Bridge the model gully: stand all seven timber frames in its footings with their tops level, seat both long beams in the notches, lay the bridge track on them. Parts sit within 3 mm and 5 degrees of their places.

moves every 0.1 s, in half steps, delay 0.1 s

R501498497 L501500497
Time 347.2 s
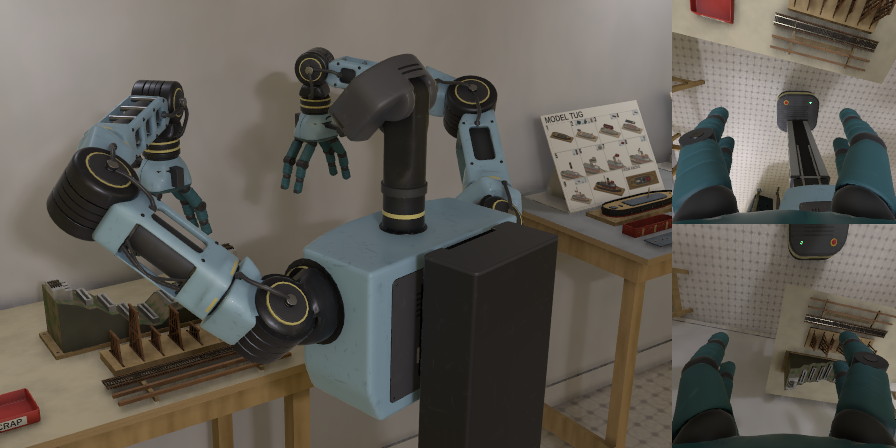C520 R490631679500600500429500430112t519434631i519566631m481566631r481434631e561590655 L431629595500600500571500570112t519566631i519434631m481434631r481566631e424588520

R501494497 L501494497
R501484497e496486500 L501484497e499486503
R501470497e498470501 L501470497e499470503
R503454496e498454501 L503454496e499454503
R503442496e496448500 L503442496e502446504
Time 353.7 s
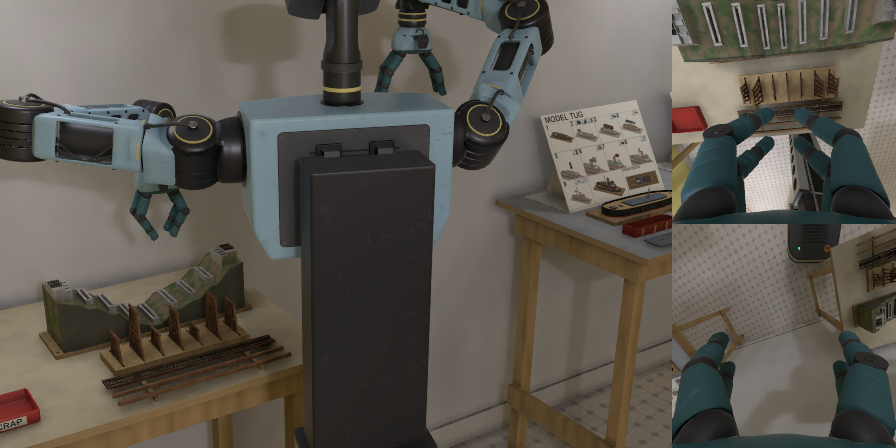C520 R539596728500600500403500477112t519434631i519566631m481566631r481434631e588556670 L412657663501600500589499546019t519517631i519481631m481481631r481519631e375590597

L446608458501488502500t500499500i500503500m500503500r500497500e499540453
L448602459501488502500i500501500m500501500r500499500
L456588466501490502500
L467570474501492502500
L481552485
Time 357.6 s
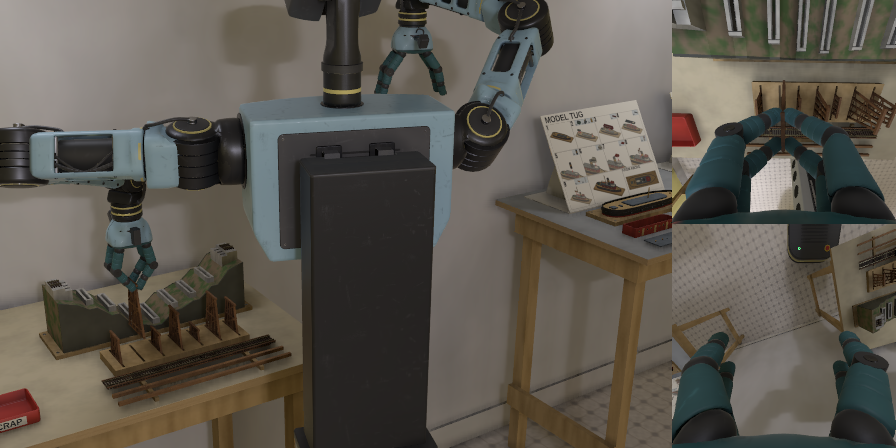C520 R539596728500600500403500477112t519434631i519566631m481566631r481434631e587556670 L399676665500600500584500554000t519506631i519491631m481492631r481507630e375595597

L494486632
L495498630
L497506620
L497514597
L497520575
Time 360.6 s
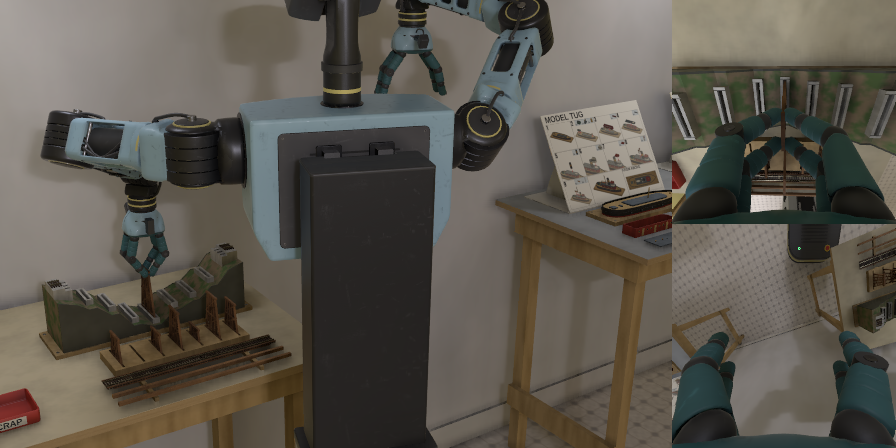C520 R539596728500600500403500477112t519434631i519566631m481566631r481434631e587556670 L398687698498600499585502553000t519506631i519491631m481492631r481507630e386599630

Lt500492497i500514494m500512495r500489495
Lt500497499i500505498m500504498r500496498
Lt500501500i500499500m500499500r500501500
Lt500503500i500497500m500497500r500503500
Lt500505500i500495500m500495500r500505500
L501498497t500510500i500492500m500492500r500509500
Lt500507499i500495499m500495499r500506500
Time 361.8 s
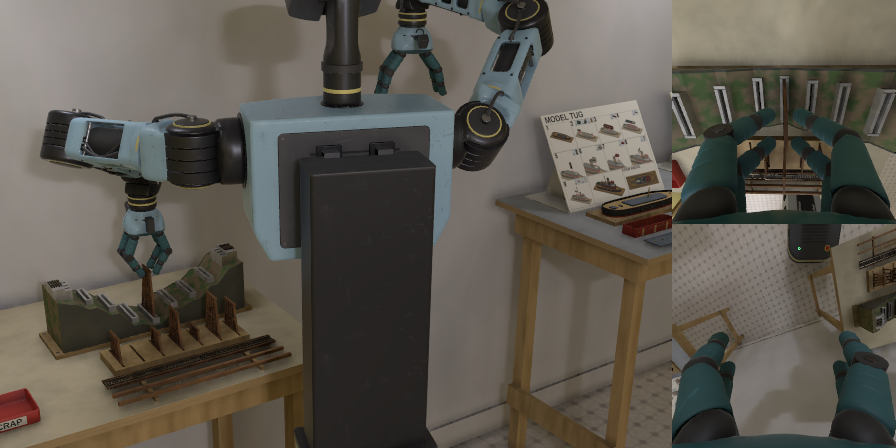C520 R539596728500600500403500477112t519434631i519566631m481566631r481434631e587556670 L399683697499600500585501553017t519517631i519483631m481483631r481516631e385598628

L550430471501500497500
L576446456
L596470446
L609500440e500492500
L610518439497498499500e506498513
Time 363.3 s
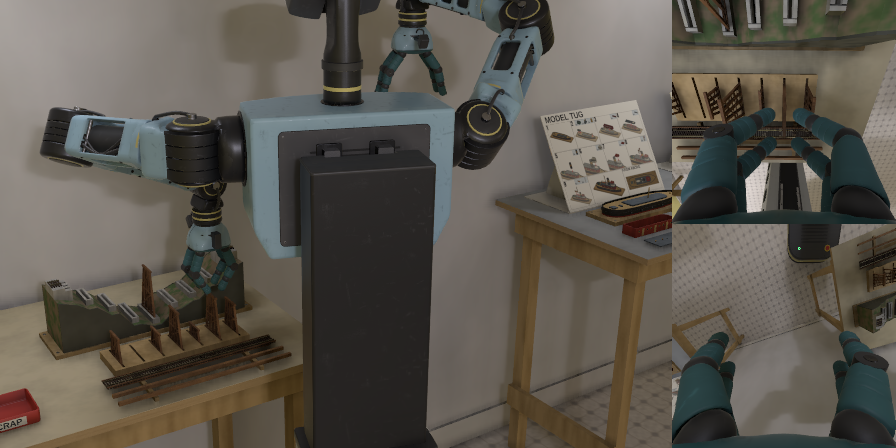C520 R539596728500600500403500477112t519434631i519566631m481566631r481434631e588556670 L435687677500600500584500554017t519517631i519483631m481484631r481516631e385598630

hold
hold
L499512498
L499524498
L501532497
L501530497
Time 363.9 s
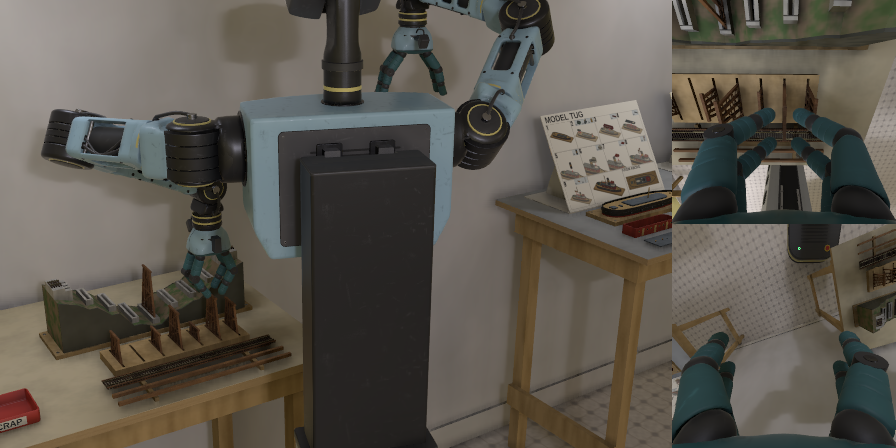C520 R539596728500600500403500477112t519434631i519566631m481566631r481434631e588556670 L435691677500600500584500554017t519517631i519483631m481484631r481516631e386599630

L501520497
hold
hold
Lt500496500i500504500m500505500r500496500
hold
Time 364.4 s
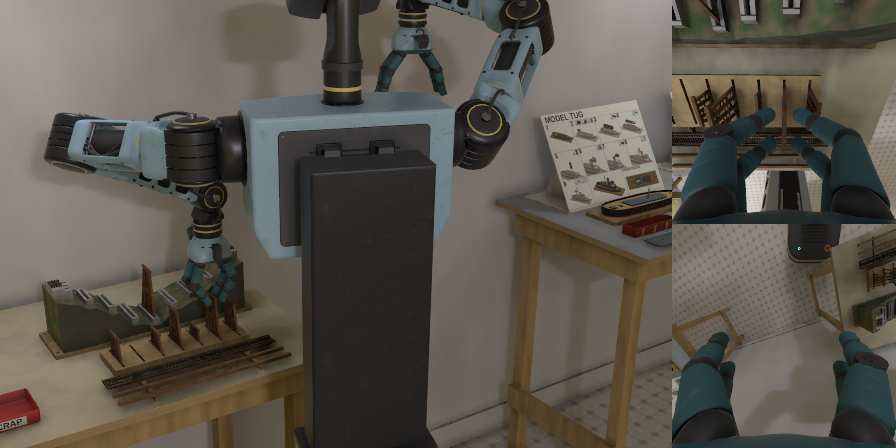C520 R539596728500600500403500477112t519434631i519566631m481566631r481434631e588556670 L435693677500600500584500554016t519516631i519484631m481485631r481515631e386601631

Lm500505500r500496500
Lt500496500i500504500m500505500r500496500
Lm500505500r500496500
Lt500496500i500504500m500505500r500496500
Lt500496500i500504500m500505500r500496500
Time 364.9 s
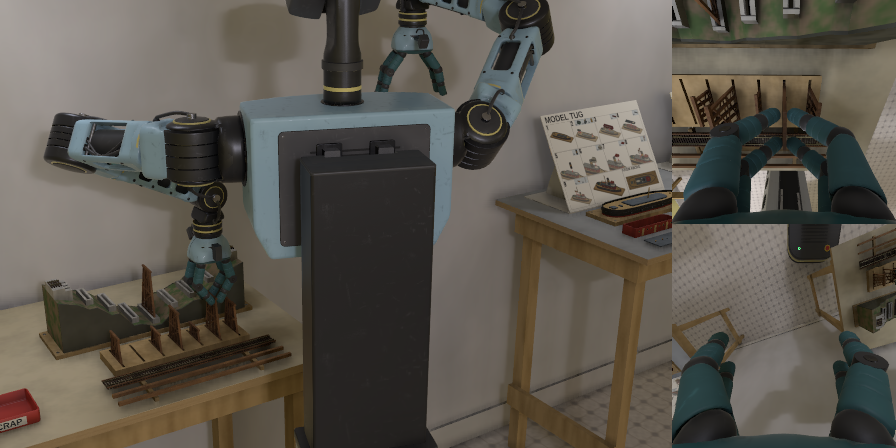C520 R539596728500600500403500477112t519434631i519566631m481566631r481434631e588556670 L435693677500600500584500554004t519510631i519489631m481492631r481510631e386601631

Lt500496501m500500499r500501500
Lt500501500i500504500m500500499
Lt500497498i500504498m500508497r500493497
Lt500493496i500510495m500515494r500487495
Lt500489495i500514493m500518492r500482492
L501496497r500484492
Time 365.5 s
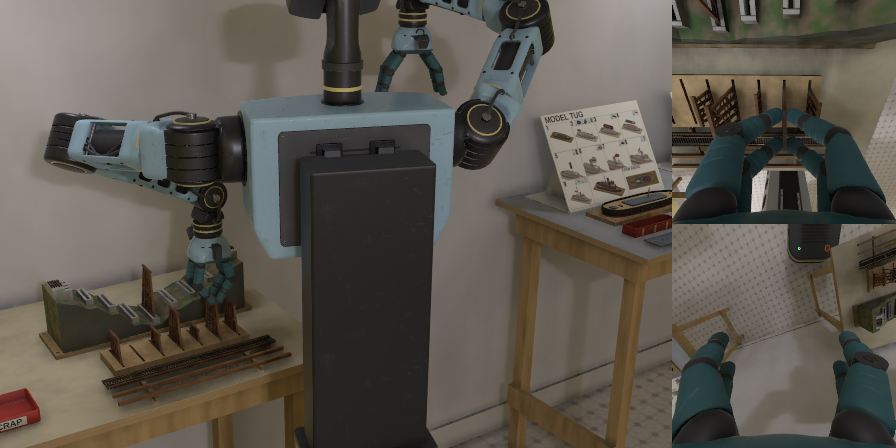C520 R539596728500600500403500477112t519434631i519566631m481566631r481434631e588556670 L435693677500600500584500553000t519508630i519493630m481493631r481508631e386601631

L501478497
L499458498
L497434499
L492420502e488462484
L474408506
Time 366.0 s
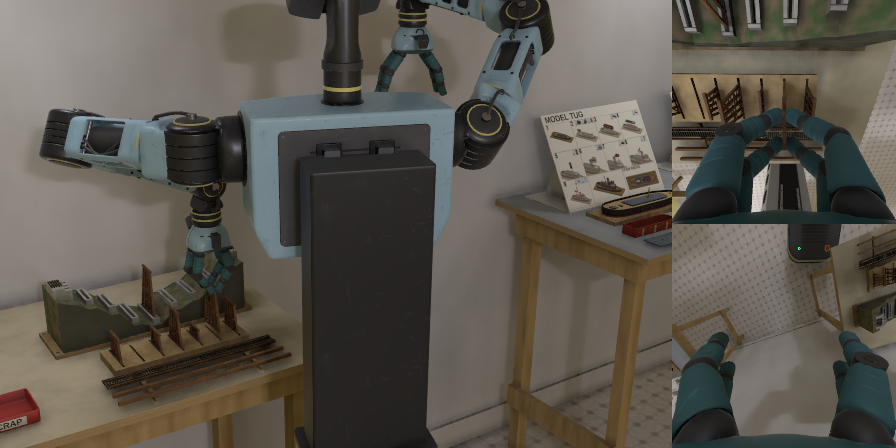C520 R539596728500600500403500477112t519434631i519566631m481566631r481434631e588556670 L434682677500600501584499553000t519508630i519493630m481493631r481508631e385597628

L454402511
L433406518
L418414523
L404428527
L394442530
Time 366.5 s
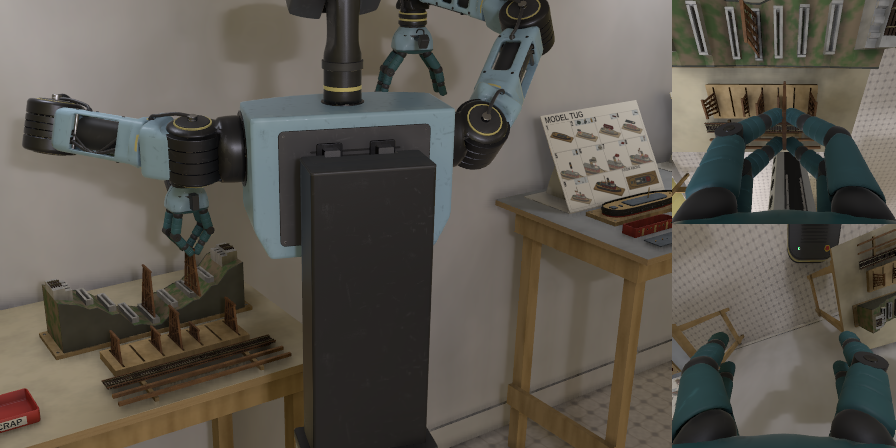C520 R539596728500600500403500477112t519434631i519566631m481566631r481434631e588556670 L420664681501600500585499553000t519508630i519493630m481493631r481508631e380590619

L389462533
L384482533
L388510531
L396538529
L416566524e507514519
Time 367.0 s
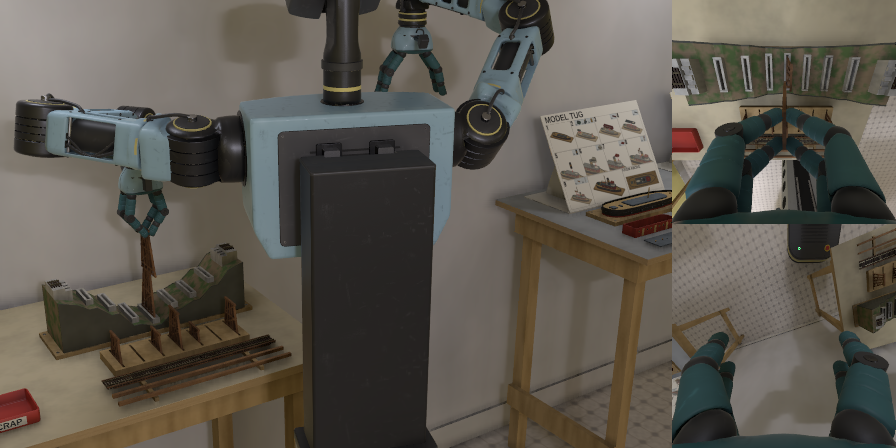C520 R539596728500600500403500477112t519434631i519566631m481566631r481434631e588556670 L396662689501600500584499553000t519508630i519493630m481493631r481508631e379591616

L439584517
L464580509
L483570502
L496552500
L501540497
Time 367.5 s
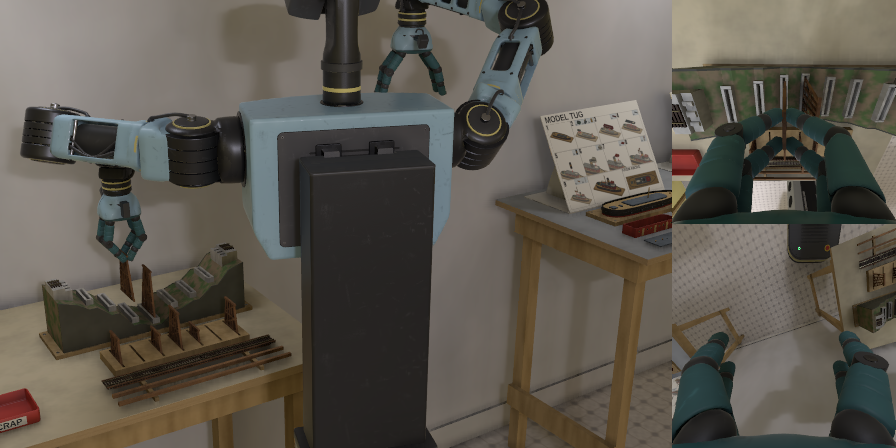C520 R539596728500600500403500477112t519434631i519566631m481566631r481434631e587556670 L388679691501600499584500554000t519508630i519493630m481493631r481508631e380595620

L503526496
L503516496
hold
hold
hold
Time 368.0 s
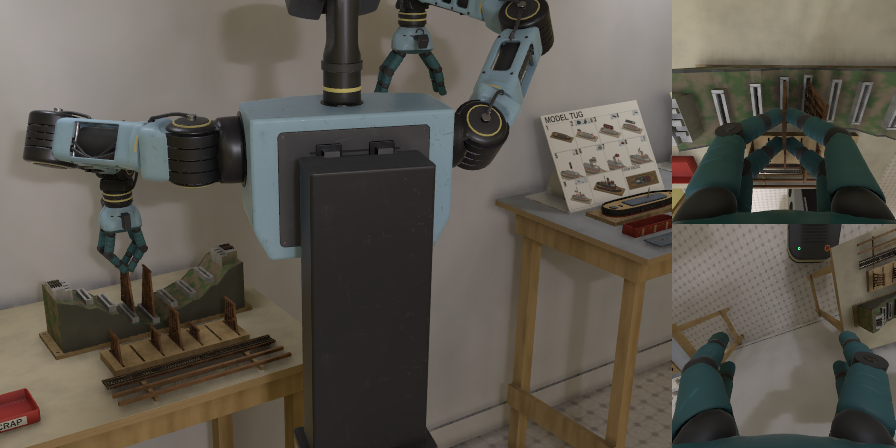C520 R539596728500600500403500477112t519434631i519566631m481566631r481434631e587556670 L388682691500600500584500554000t519508630i519493630m481493631r481508631e381596621

L502506499499500503500
L504514498497502504500
L504520498
L501520497
L501518497
L501516497
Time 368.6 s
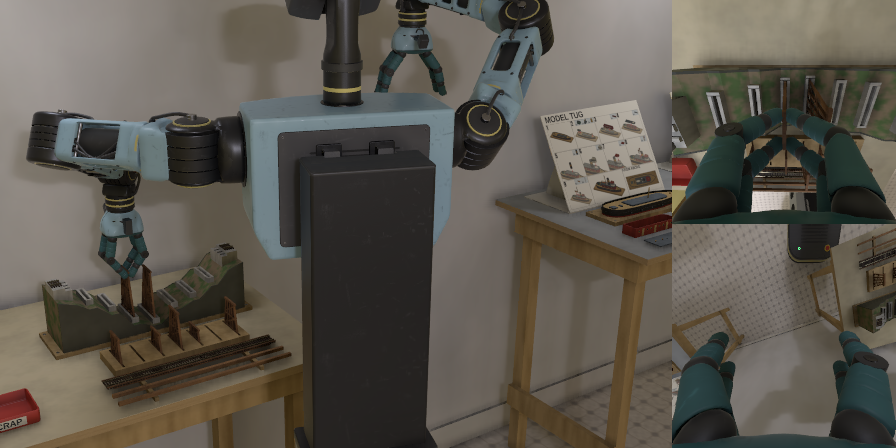C520 R539596728500600500403500477112t519434631i519566631m481566631r481434631e587556670 L388686691499600498585502553000t519508630i519493630m481493631r481508631e382598623

L502510499
hold
hold
L501500497
hold
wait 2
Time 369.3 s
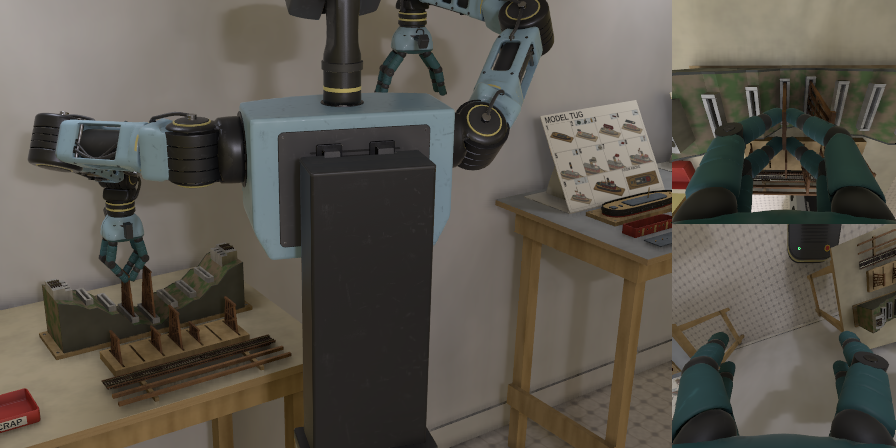C520 R539596728500600500403500477112t519434631i519566631m481566631r481434631e587556670 L388687691499600499585502553000t519508630i519492630m481493631r481508631e382598623

Lt500495498i500507497m500508496r500492497
Lt500501500i500501500m500500499r500501500
Lt500502500i500498500m500498500r500502500
Lt500504500i500496500m500496500r500504500
Lt500507500i500493500m500491500r500506500
Li500493500r500506500
Li500496500m500495500r500504500
hold
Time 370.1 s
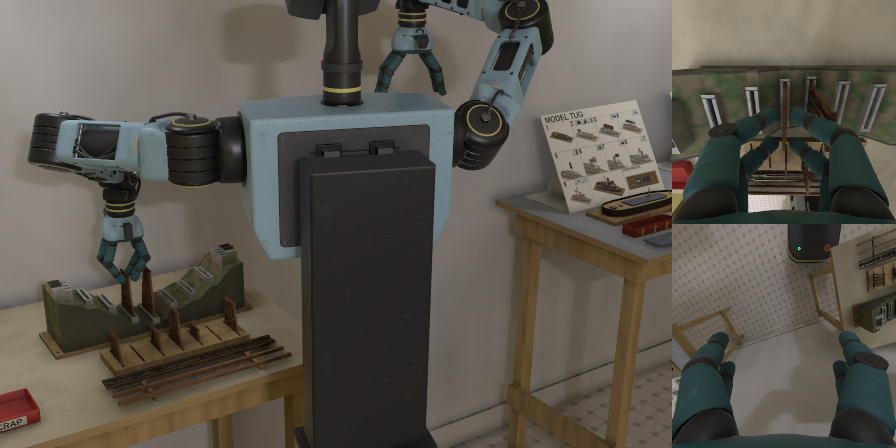C520 R539596728500600500403500477112t519434631i519566631m481566631r481434631e587556670 L388687691499600499585502553015t519516631i519485631m481484631r481516631e382598623

L503488496
L504470496502500499500
L515448486503500496500
L531434472
L552440452
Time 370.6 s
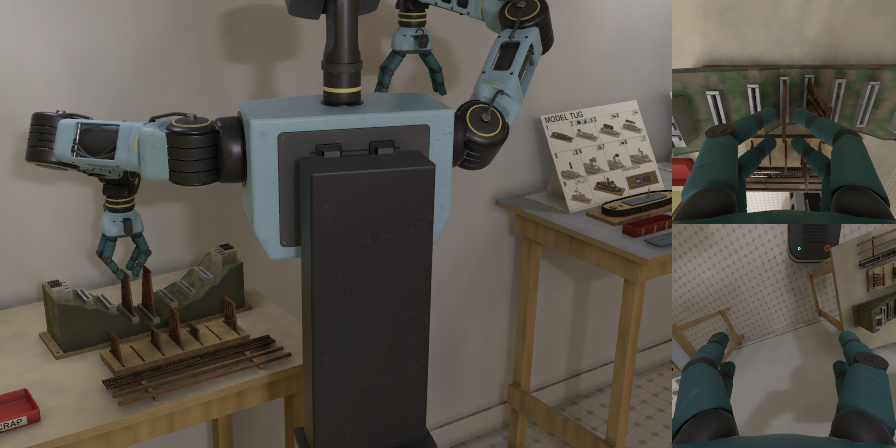C520 R539596728500600500403500477112t519434631i519566631m481566631r481434631e587556670 L389682690500600500585500553016t519516631i519484631m481484631r481516631e380596619

L572464438
L584492427e487494464
L589518423e491500473
L587534423500498500500
L583544428
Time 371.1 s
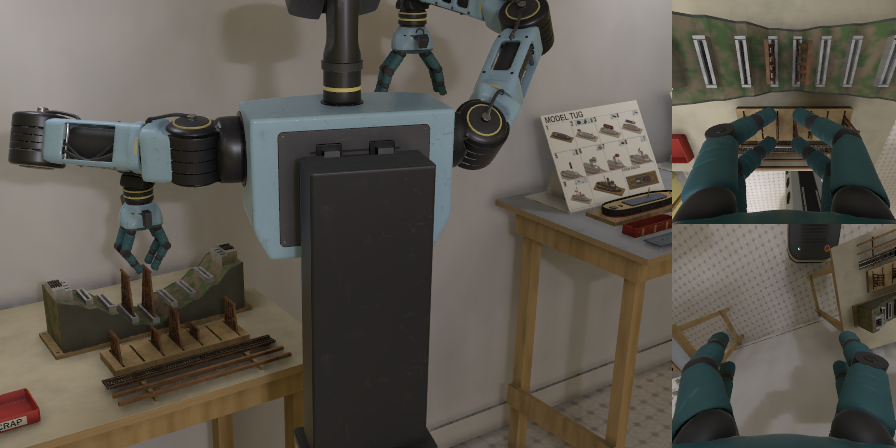C520 R539596728500600500403500477112t519434631i519566631m481566631r481434631e587556670 L405678677500600501585500553016t519516631i519484631m481484631r481516631e377594610

L570546439
L553540454
L534536470
L519532484499500498500
L507528492
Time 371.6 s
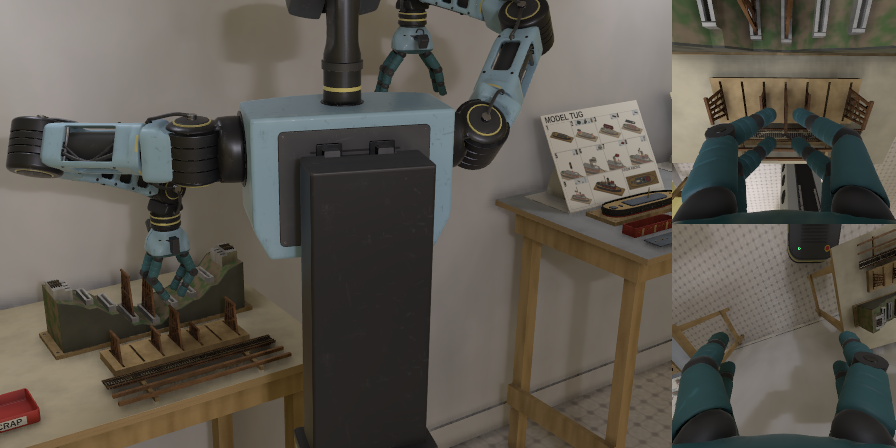C520 R539596728500600500403500477112t519434631i519566631m481566631r481434631e587556670 L417687666500600501584500554016t519516631i519484631m481484631r481516631e377598611

L503520496
L501510497
hold
hold
hold
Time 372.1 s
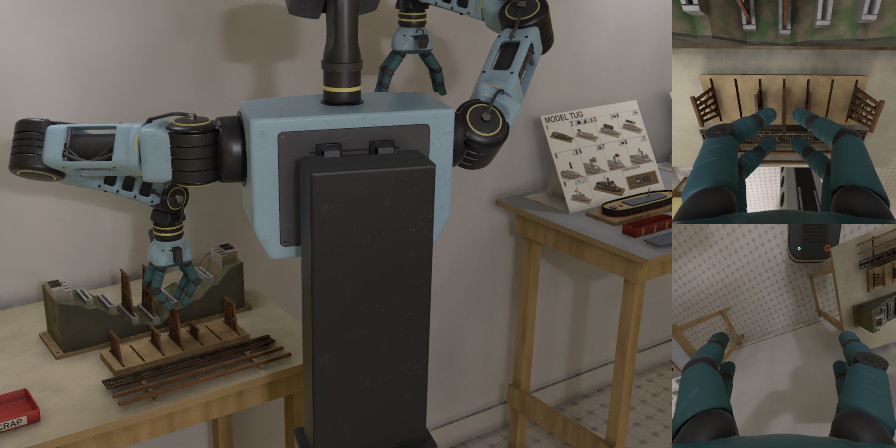C520 R539596728500600500403500477112t519434631i519566631m481566631r481434631e587556670 L417690666500600500584500554016t519516631i519484631m481484631r481516631e378598611

L499512498
L500524500
L500532500
L502530499
L501520497
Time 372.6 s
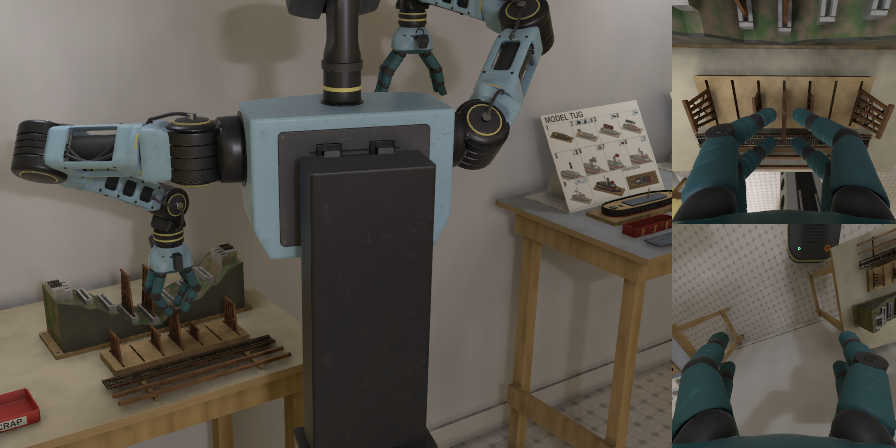C520 R539596728500600500403500477112t519434631i519566631m481566631r481434631e587556670 L417696666500600500584500554016t519516631i519484631m481484631r481516631e378600613

L501508497500500500500
L501500497
Lt500496500i500504500m500506500r500495500
hold
Lt500496501r500495500
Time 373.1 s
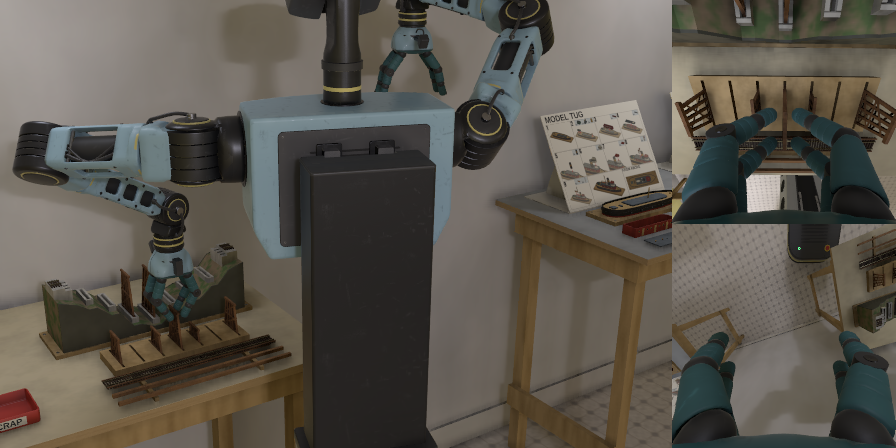C520 R539596728500600500403500477112t519434631i519566631m481566631r481434631e588556670 L417696666500600500584500554009t519513631i519487631m481488631r481513631e378600614

Lt500496501i500504501m500506500r500495500
Lt500495500i500504500m500506500r500495500
Lt500494500i500505500m500506500r500495500
L501496497t500494500i500505500m500501500r500500499
L501480497t500498499i500501499m500504498r500497499
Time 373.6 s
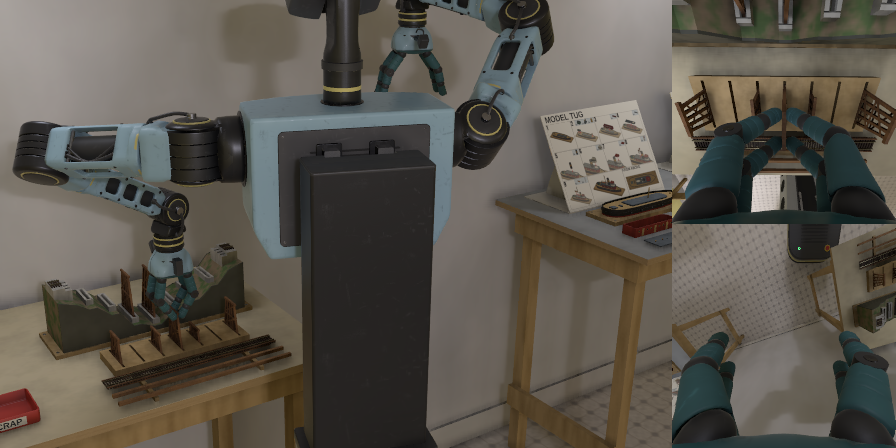C520 R539596728500600500403500477112t519434631i519566631m481566631r481434631e587556670 L417696666500600500584500554001t519508632i519491632m481491632r481509631e378600614

L501460502t500495497i500507496m500511495r500491496
L498442514t500491495i500514493m500517492r500485494e496474496
L493436530t500489494i500516492m500519490r500483492
L483442560
L475452588i500516492
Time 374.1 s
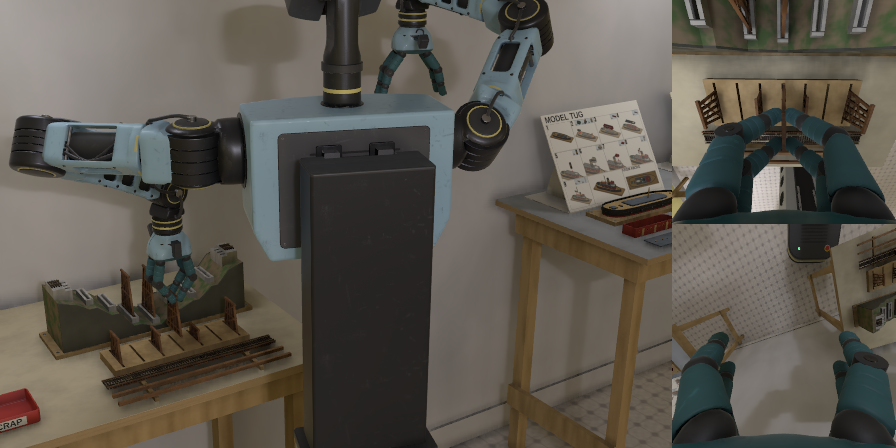C520 R539596728500600500403500477112t519434631i519566631m481566631r481434631e587556670 L416685671500600500584500554000t519507630i519492631m481493631r481508631e378596613

L471462608t500491496m500517491
L470468615
L470474611
L471480604
L475488586
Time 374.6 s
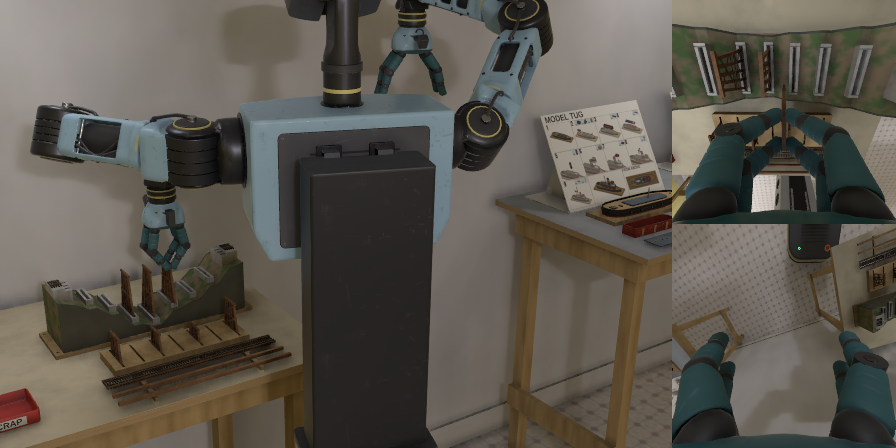C520 R539596728500600500403500477112t519434631i519566631m481566631r481434631e587556670 L409678697501600499584500554000t519507631i519492631m481493631r481508631e384595628

L483496564
L489510537
L496522515
L498522501
L498516496
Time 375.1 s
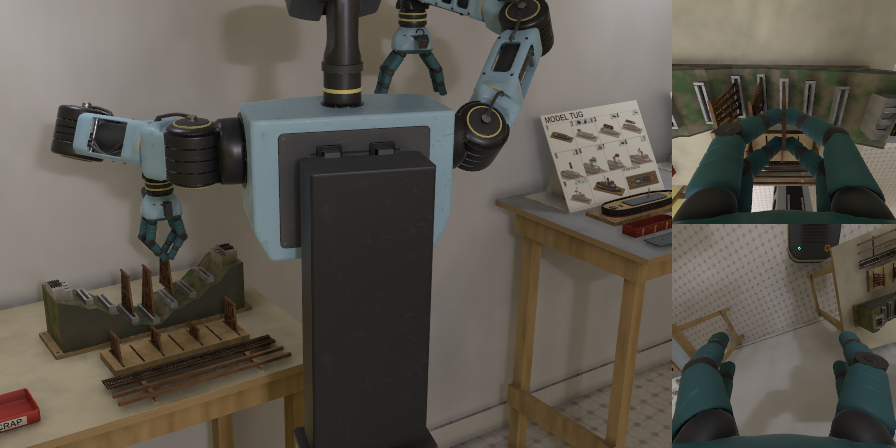C520 R539596728500600500403500477112t519434631i519566631m481566631r481434631e587556670 L407681704500600499584500554000t519507631i519492631m481493631r481508631e389598634

hold
hold
hold
L504506498498502501500
L504514498498504501500
L504520498
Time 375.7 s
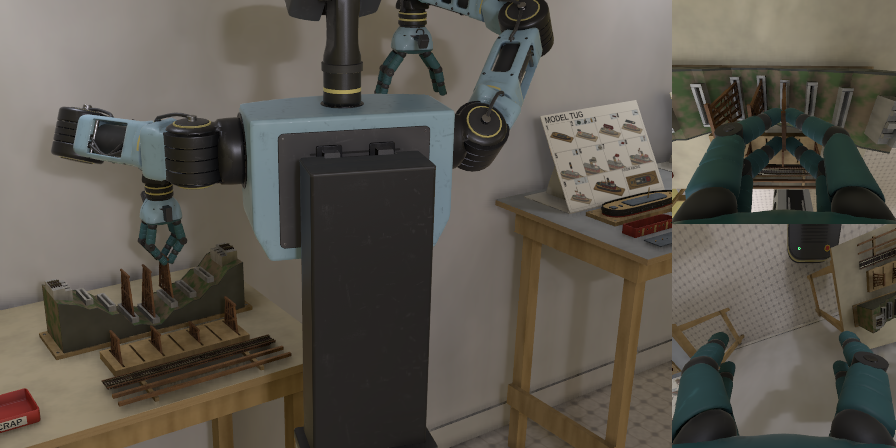C520 R539596728500600500403500477112t519434631i519566631m481566631r481434631e587556670 L407683704500600499585501553000t519507631i519492631m481493631r481508631e389598635

L503520496498502501500
L501518497
L501516497
L501510497
hold
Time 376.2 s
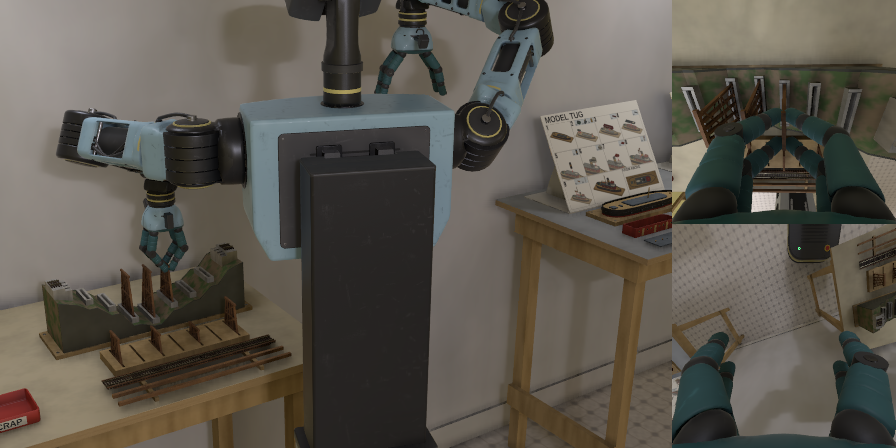C520 R539596728500600500403500477112t519434631i519566631m481566631r481434631e587556670 L407687704500600498585501552000t519507631i519492630m481493631r481508631e390600636

hold
Lt500493497i500512495m500513494r500487494
Lt500498499i500504498m500505498r500496498
Lt500501500i500499500m500499500r500501500
Lt500503500i500497500m500497500r500503500
Lt500505500i500495500m500495500r500505500
